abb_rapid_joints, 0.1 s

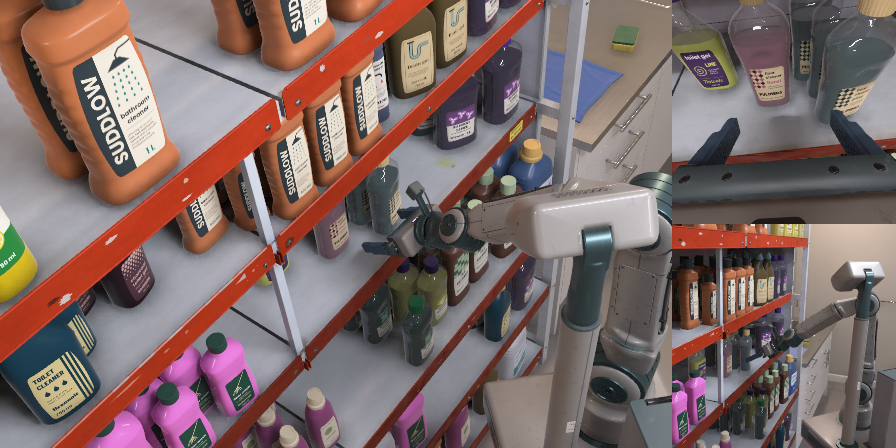R joints -52 -5 -2 132 54 -8 130, 398 365 1217, 63 57 -52, 68 -74 1, 102. Torso joints 582. Camera -696 440 2370, 70 1 -71, -10 -99 -12
MoveAbsJ [-52.1,-4.8,-1.8,131.7,53.8,-8.4,130.1], vmax, fine, tool0;
g_MoveTo 102.0;
Set_torso [582.0];

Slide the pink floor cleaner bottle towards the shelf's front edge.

MoveAbsJ [-55.2,-1.7,-3.3,131.1,45.2,-13.0,140.3], vmax, fine, tool0;
